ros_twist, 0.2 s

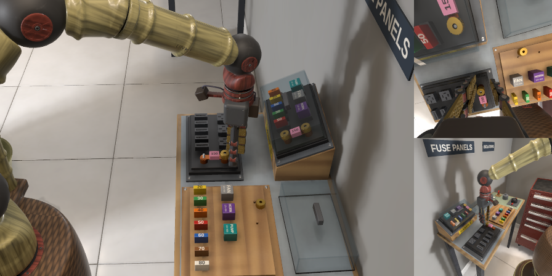R 521 283 50, -1 0 -100, -6 -100 0, 36. Camera 548 -600 906, -8 73 -68, 99 10 0

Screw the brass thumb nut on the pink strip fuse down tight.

twist: {linear: {x: -0.045, y: 0.030, z: 0.000}, angular: {x: 0.00, y: 0.02, z: 0.32}}
gripper: {position: 0.036}
